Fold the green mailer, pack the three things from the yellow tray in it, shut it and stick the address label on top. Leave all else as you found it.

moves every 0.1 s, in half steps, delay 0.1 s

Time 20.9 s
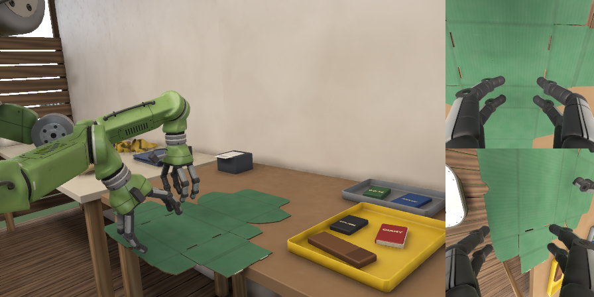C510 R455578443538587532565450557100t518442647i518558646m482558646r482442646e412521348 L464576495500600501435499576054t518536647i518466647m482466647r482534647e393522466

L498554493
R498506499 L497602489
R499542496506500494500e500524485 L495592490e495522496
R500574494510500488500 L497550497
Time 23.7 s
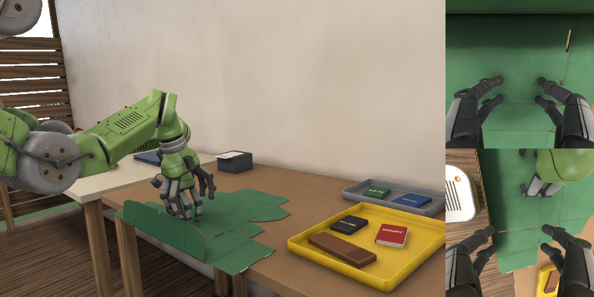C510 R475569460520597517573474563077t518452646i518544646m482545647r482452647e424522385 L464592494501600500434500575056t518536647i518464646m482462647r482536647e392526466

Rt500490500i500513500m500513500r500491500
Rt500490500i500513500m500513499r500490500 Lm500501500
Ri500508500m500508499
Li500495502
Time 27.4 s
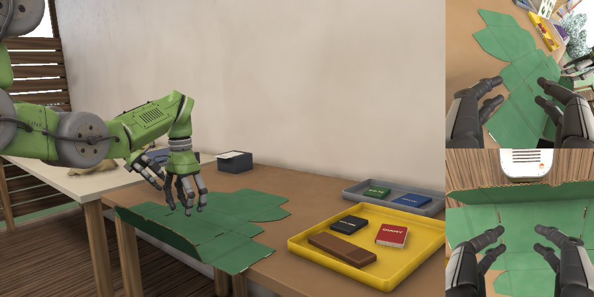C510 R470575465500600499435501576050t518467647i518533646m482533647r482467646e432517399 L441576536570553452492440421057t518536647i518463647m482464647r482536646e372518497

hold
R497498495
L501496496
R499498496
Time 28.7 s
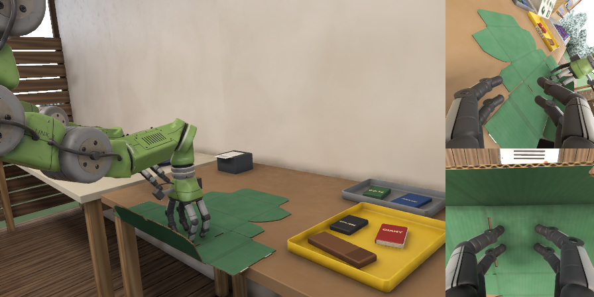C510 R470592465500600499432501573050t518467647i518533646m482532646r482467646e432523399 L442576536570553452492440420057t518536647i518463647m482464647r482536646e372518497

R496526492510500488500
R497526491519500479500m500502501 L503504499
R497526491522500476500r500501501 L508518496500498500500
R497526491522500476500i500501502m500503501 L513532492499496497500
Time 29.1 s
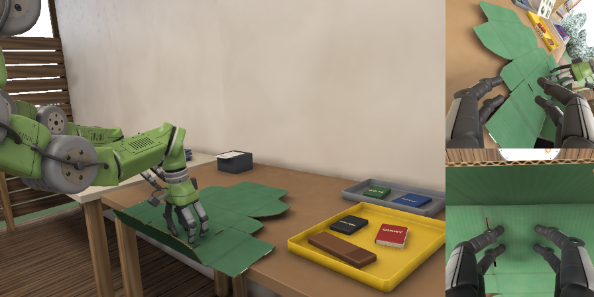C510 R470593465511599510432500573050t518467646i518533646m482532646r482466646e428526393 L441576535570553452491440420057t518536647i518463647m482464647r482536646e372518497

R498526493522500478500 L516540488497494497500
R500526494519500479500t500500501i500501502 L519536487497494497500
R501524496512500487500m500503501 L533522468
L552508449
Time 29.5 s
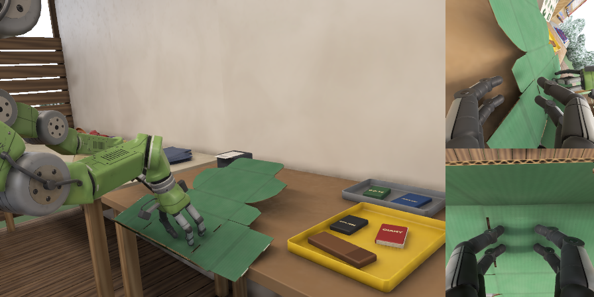C510 R469593465528593525432501573049t518467646i518533646m482532646r482467646e421530381 L444583532573551454493439421057t518536647i518463647m482464647r482536646e373521496

L559502441
Rm500504502r500501502 L557498445
Ri500501502 L551496451501500498500
L545496458
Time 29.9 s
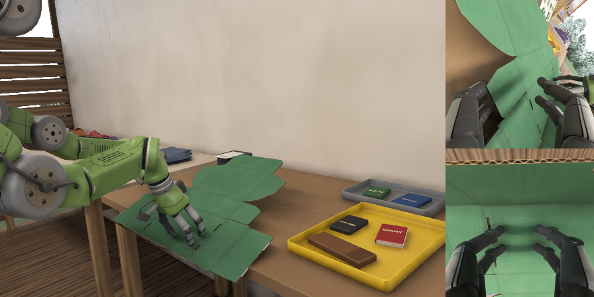C510 R469593464528592526432500573049t518468647i518533646m482532647r482467646e420530379 L456583520573551454493439421057t518536647i518463647m482464647r482536646e375524488

L542494459i500501499
Rt500499500m500504500r500500501 L542496461
Rt500499500m500505500 L529498474
Ri500502501 Li500503500
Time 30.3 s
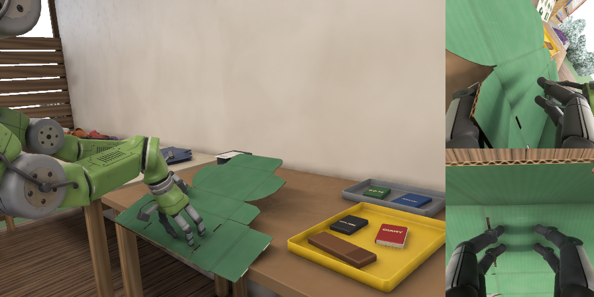C510 R469593464528592526432500573049t518467647i518532647m482532647r482467647e420530379 L463581512573551454493439421058t518536647i518462646m482464647r482536646e376525482

hold
Li500503500
Li500504500
R506524502494500506500 L504498501508508496500
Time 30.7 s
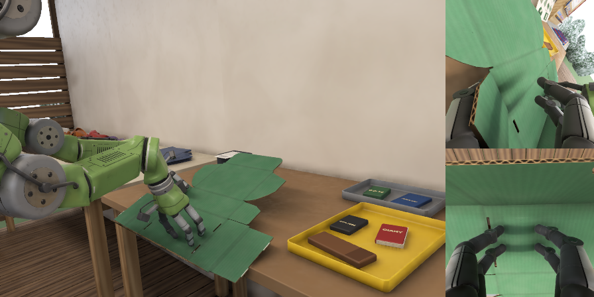C510 R469593464528592526432500573050t518467647i518533647m482534647r482467646e420530379 L464581511573550454493439421058t518536647i518463647m482464647r482536646e376525481

R506524502488500513500 L502494501515514492500
R508524502481500519500m500502501 L499496497521520488500
R508524502478498522500m500502501 L494502494524522484500
R506526502481498519500 L491506495524522483500i500507499
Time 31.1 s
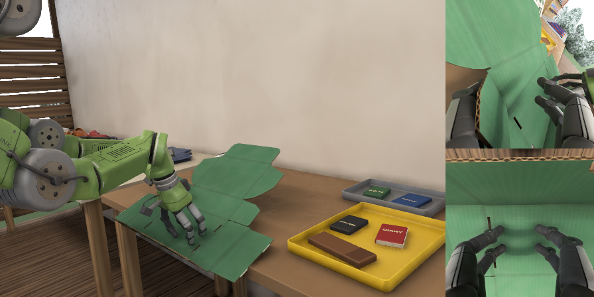C510 R470592465521596518433500574051t518467647i518534648m482534646r482467646e423529383 L463581511572550452480449416061t518536647i518459647m482464647r482536646e376525481

R504528501484498516500i500500499r500500502 L491508495524520484500i500510499
R504528499486498517500i500499499m500501502r500500502 L492508493523518486500i500512499
R506530500486498517500m500502502 L492510491521518488500i500513499
R506532500486498517500 L492514491524518484500i500515498
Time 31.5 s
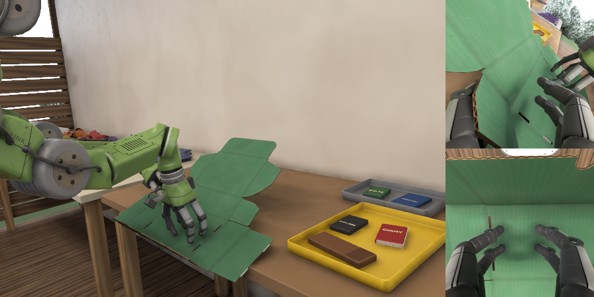C510 R470592465512599510432501574051t518467647i518533647m482533646r482466646e426527390 L460582510571550451464466413063t518536647i518457647m482464647r482536646e375527481

R504532499486500517500r500501503 L492518491526520483500i500517498
R505530497486500517500m500502503 L491520489529520482500i500518498
R505530497486500517500 L491518489529520482500i500518498
Rr500502503 L492514487526518483500i500518498
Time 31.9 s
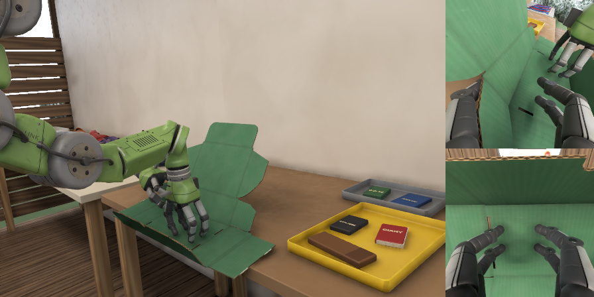C510 R470592466505600503432501573051t518467647i518533647m482533646r482466646e430525396 L458585509571550451449488415061t518536647i518460647m482464647r482536646e374529479

L492510487526514483500i500517498
R500526494r500502502 L492508487526514483500
R500526494496500505500 L492510485524512484500
L496514486518508489500i500511498
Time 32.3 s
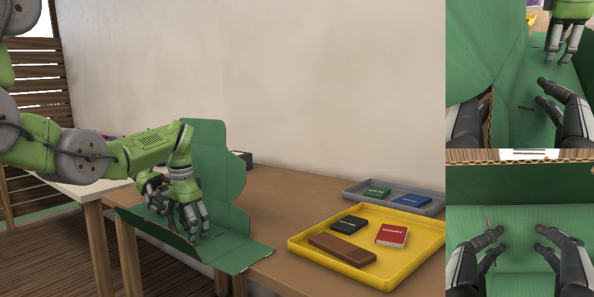C510 R470592466502600501432500573051t518467647i518534647m482533647r482467647e431524398 L456587507572551453440510420053t518536647i518467646m482464647r482536646e371532476

Ri500499500r500501501 L497516489513506493500i500509498
L499518489508504494500i500507498
Rm500502501 L497522489508502496500i500507499
Rr500501500 L499522489i500507499r500500501
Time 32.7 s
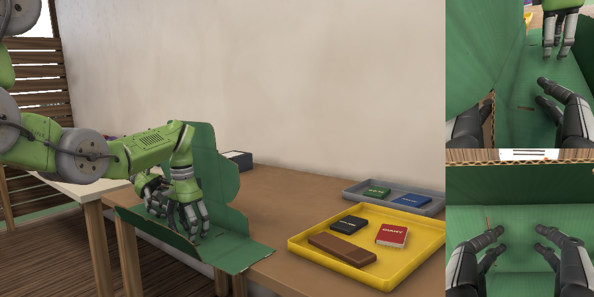C510 R470592466502600501432500573051t518467647i518534646m482533647r482467647e432524398 L456588506574549455439521423053t518536647i518467646m482464647r482536646e370533474

Li500507500
Ri500498500 L501522492i500507499
Rt500501500 Lr500502502
R498518493 Li500507499
R498480493m500502500 L502522494r500503503
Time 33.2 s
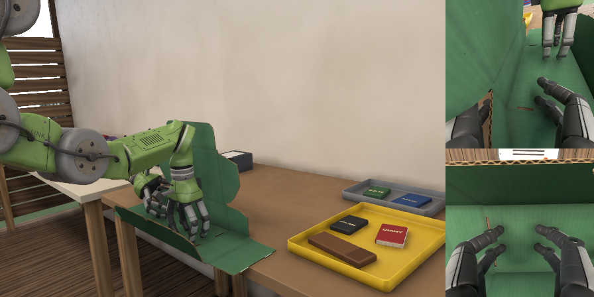C510 R470592466501600502432500573051t518467647i518534646m482533647r482467647e432524399 L456588506574549455440521423055t518536647i518466646m482464647r482534645e369533473

R500434494497502503500i500498501 L504522495i500506500
R510398495498512506500i500500501m500500499 L504522495
R517398485498524514500i500501500m500499499r500500499 L504524495i500504500
R531426474498542525500
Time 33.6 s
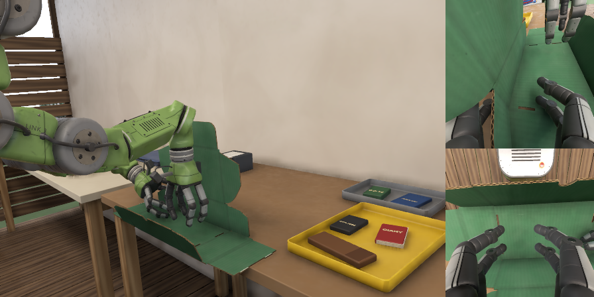C510 R471578464498600501436498577049t518467647i518532647m482534647r482468647e432519398 L456588506574550454439520423053t518536647i518467647m482464647r482537646e370533474

R542458465500556534500m500499500 L502524492i500503500
R546480460501564538500r500499500e541474496 Li500502500
R546486460501564538500e542486492 Lr500499503
R544488459499564537500 Li500501500
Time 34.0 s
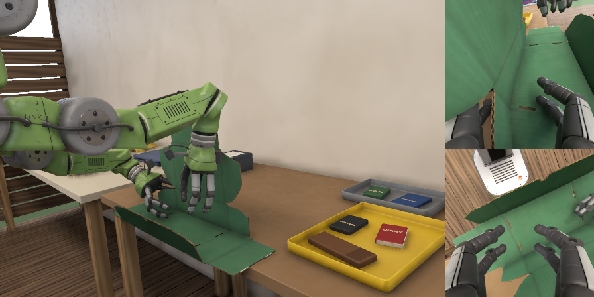C510 R478569457476597507474487596050t518467647i518533647m482533647r482468646e438511398 L456588507573550454439520423054t518536647i518467647m482464647r482538646e370533474

R544488459499564535500 Lr500498503
R544490459499564535500e534490479 Li500500499
R543492457501564536500e531496476 Li500500499r500497502
R542492459501564536500e527500473
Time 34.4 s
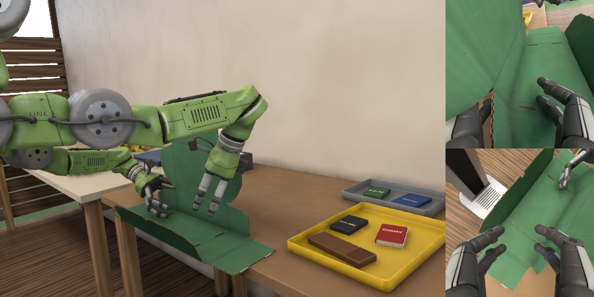C510 R486566448458588523524486596050t518467647i518533647m482533647r482467647e446508395 L456588507573550454439520424055t518536647i518466646m482464647r482537647e370533475

R546496462501564536500e527502473 Li500500499
R557516474502560534500 Li500501500
R569538488505554531500 Li500500501r500497501
R576566511509538524500
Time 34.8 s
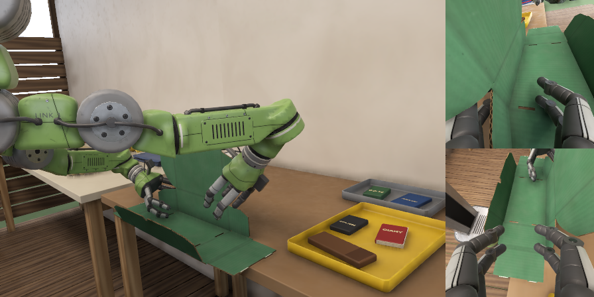C510 R496567442452575545566497575050t518467647i518533647m482533647r482467647e453508389 L456588506573550454438520424056t518536647i518464646m482464647r482537647e370533475

R574586530512524516500 Li500501500
R560586542510516507500e567540519 Le495506490
R537572547507512504500
R497544549
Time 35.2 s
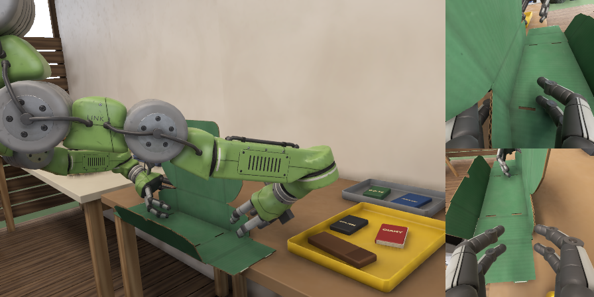C510 R510583448452565559578501563050t518467647i518533647m482533647r482467647e470514391 L456588507573550454439520423056t518536647i518464646m482464647r482538646e370532475

R463516543501502496500 Lr500496502
R445506516
R445500487e433526479
R447500475e437524474 Lr500495502e495512488
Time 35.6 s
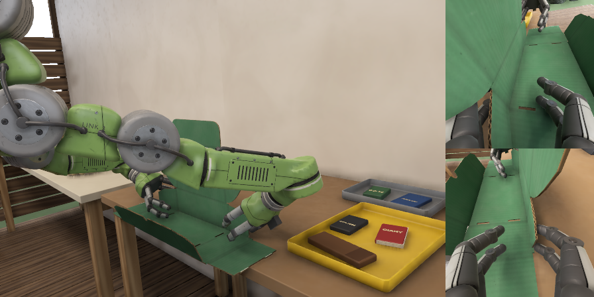C510 R502586453453565560579500561050t518467647i518533647m482533647r482467647e466518393 L456588507573550454438519424056t518536647i518464646m482464647r482537646e370532475

R448502479e438520476
R444502493501502503500i500497500e439518481
R442502505501504503500e438512485 Le495512490
R444504518498508499500i500495500
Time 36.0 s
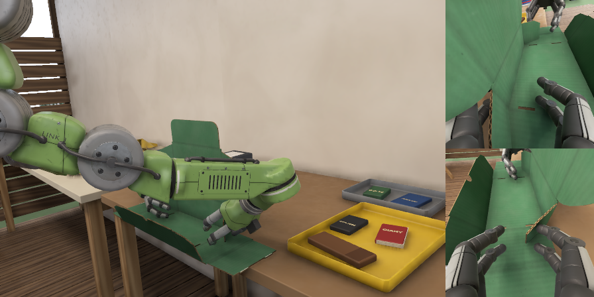C510 R491586450454565561580500560053t518467647i518536647m482533647r482467647e452523388 L456588506573550454438520424056t518536647i518464646m482464647r482537646e370532475

R447502527496510499500i500495499 Lr500495502
R453500537493512496500 Li500500501
R458500546489514494500i500497499
R469498553487516494500
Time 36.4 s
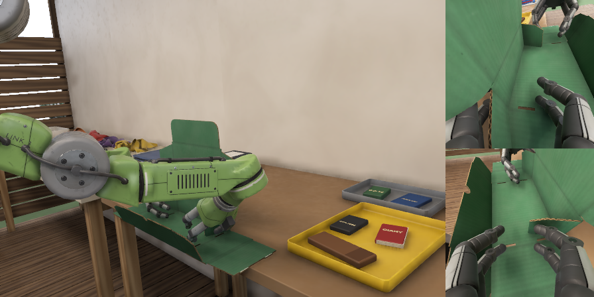C510 R480586456462569562585500553048t518467647i518531646m482533647r482467647e439524385 L456588506573550454438520424057t518536647i518463647m482464647r482536646e370533474

R478498556487516494500 Li500501500
R491500549491512495500i500501501 Li500502500
R499502542495508496500
R505500537497506497500i500502501
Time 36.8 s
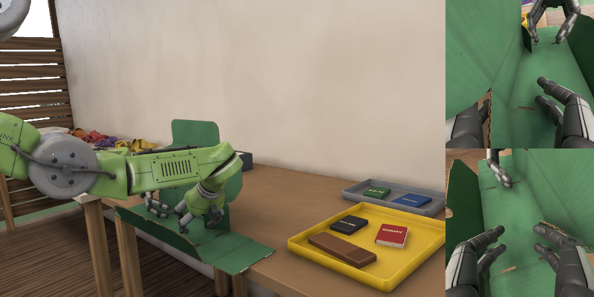C510 R476585466471575559590500544047t518467647i518531646m482533647r482467647e433524386 L456588506573550454439520424057t518536647i518463647m482464647r482536647e370533474

R506502533496504499500i500502500 Li500502499
R505502523496502499500i500502500
Ri500502500
Ri500503500
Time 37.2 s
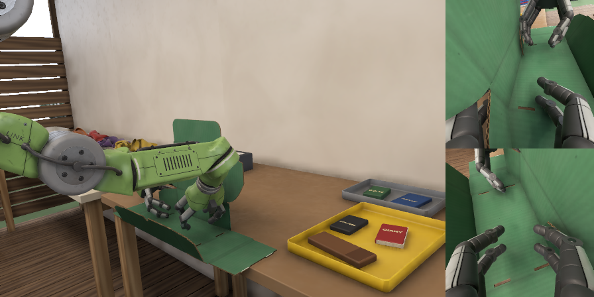C510 R476585472473577558591500542047t518467647i518531646m482533647r482467647e434524389 L456588506573550454438519424058t518536647i518463647m482464647r482536647e370533474

R504500501i500504500 Li500503500
R506500494502498501500 Li500504500
R515502459509488505500
R527506420516478509500 L504524495r500495501
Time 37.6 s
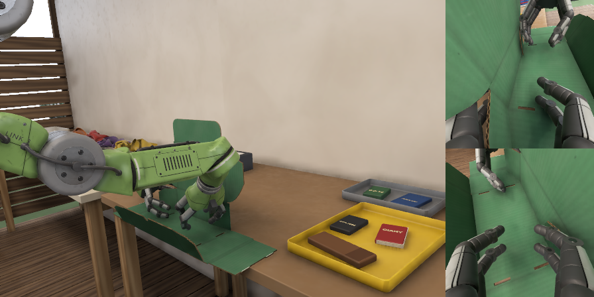C510 R477585470472576558590500543049t518467647i518533646m482533647r482467647e434524388 L456588506573550454438519424057t518536647i518463647m482464647r482536647e370533475

R548508408519474512500i500502501
R566508412518474510500i500501500 Li500504499
R573506416515472500500i500499500
R569506415513470492500
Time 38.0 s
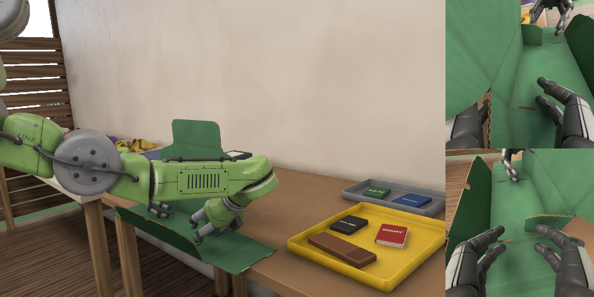C510 R487586452457566562581498559051t518467647i518535647m482533647r482467647e443524387 L456588507573550454439520424056t518536647i518464647m482464647r482537646e370533475

R559504412515470486500
R543506411514472483500i500499500 Li500503500
R502508419509480486500 Lr500493501
R462510435
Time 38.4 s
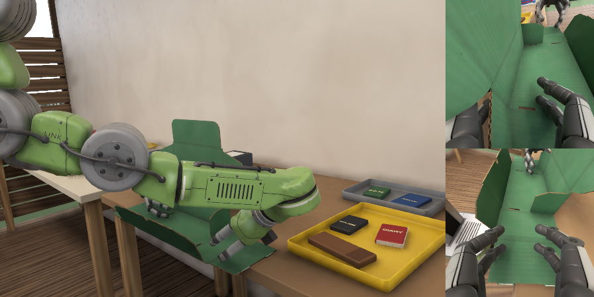C510 R497586433451564560567483572050t518467647i518534647m482533647r482467647e456522384 L457588507573550454439519424056t518536647i518464646m482464647r482537646e370533475

R438508464
R437504493
R448502526499498502500 Lr500493502
R464500547 Li500502500
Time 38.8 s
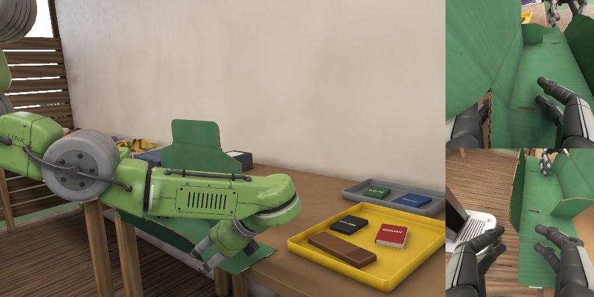C510 R485587427452565559565482574050t518467647i518533647m482533647r482467647e444523380 L457588506573550454439520424056t518536647i518464646m482464647r482537646e370533475

R494492551
R525482548
R533480548500498500500 Lr500493501
R527480553500496500500
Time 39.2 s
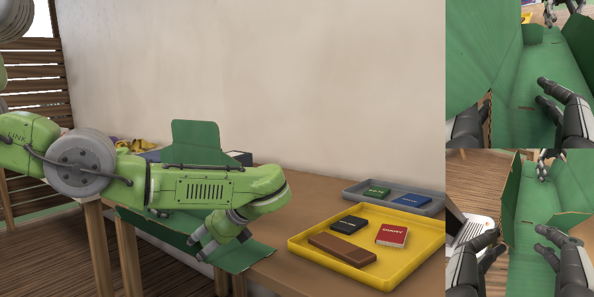C510 R485584437451565558564482574051t518467647i518533647m482533647r482467647e443523382 L456588506573550454439519424056t518536647i518464647m482464647r482536647e370533475

R515484557500494500500
R504486560500490500500
R491488560500488500500
R481492559498486499500
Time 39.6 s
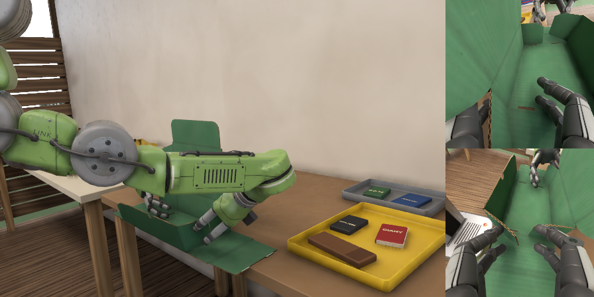C510 R486581449447565555559482578051t518466647i518533647m482533647r482467647e450521388 L456588506573550454439519424056t518536647i518464647m482464647r482536647e370533475

R470496556494486494500t500502499e494502525
R462500549490486491500e481504521
R453504542491484489500e472504514
R451506535491484489500t501500500e471504512 Lr500492501
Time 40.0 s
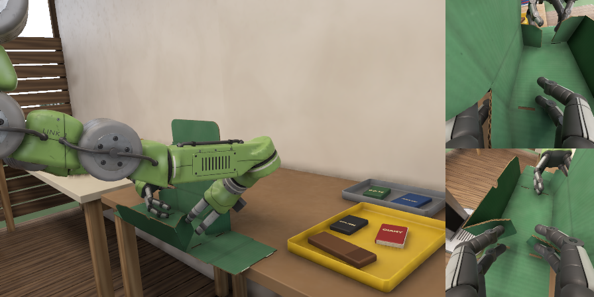C510 R479580459445570546550484585050t518468646i518533647m482533647r482467647e449520393 L457588507573550454439519424056t518536647i518464647m482464647r482537647e370534475

R455510522492488491500
R463510511496492492500
R467512504497494495500 Li500503500
R470512501497494497500
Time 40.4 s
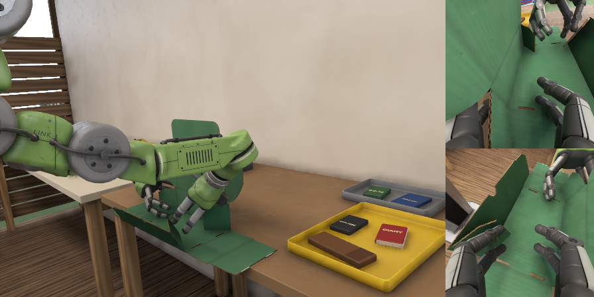C510 R470582463447576538541484590049t519468646i518533647m482533647r482467647e444521394 L456588507573550454439519424056t518536647i518464647m482464647r482537647e370534475

R483508501
R496504501t499499501
hold
Rt499498501
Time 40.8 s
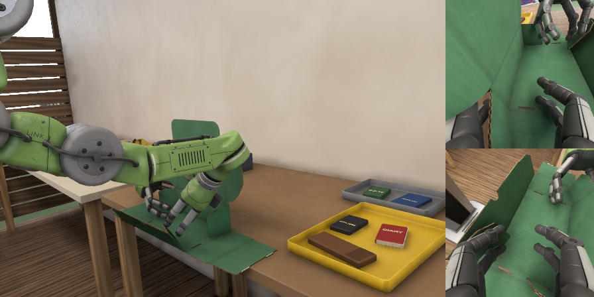C510 R466583462447577536539485591049t519468647i518533647m482533647r482467647e441522393 L456588507573550454439519424056t518536647i518464647m482464647r482537647e370534475

hold
hold
R503502503
R505504504
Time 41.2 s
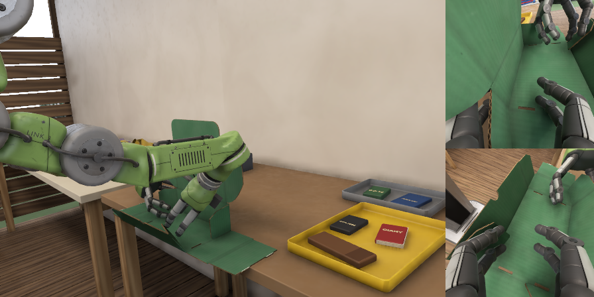C510 R466583462447577536539485591050t518467647i518533647m482533647r482467647e441522393 L456588507573550454439519424056t518536647i518464647m482464647r482537647e370534475

R505504504t500499500
R505504504
Rt501499499 Lr500491501
hold
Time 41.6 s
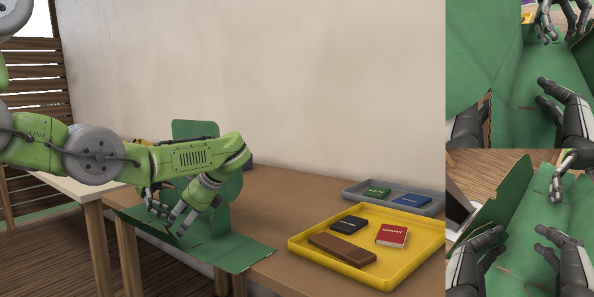C510 R467583463447577536539485591051t518467647i518533647m482533647r482467647e441522394 L456588507573550454439519424056t518536647i518464647m482464647r482537647e370534475

R504494501 Li500502499r500491500
R510462503
R521428500498502499500
R540422481494512505500
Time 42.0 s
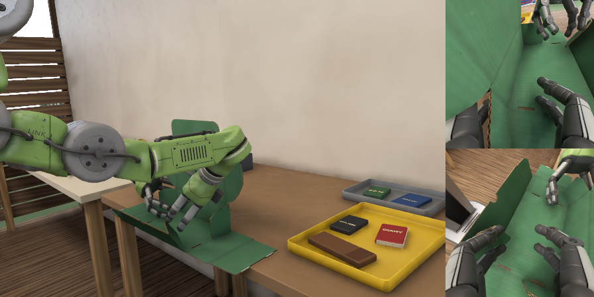C510 R468578463447577536539485591051t519466646i518533647m482533647r482467647e441521394 L457588506573550454439519424057t518536647i518464646m482464647r482536646e370534475

R559438458491522510500t499501500 Li500503500r500491501
R577462434489526509500
R586480420492522504500
R568496429509494490500
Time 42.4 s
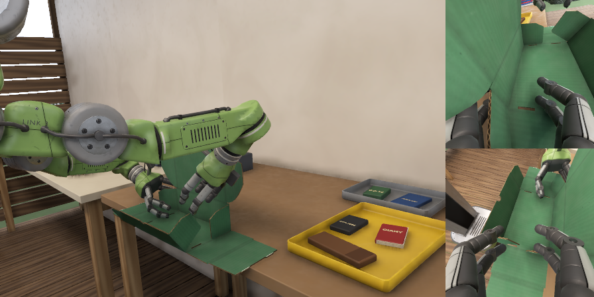C510 R481566452450577540553492584050t518467646i518533647m482533647r482467647e445513392 L457588506573550454439519424057t518536647i518464646m482464647r482536646e370534474

R543504449524464476500
R529508463533450468500
R523508467534448467500
R520508469534448467500
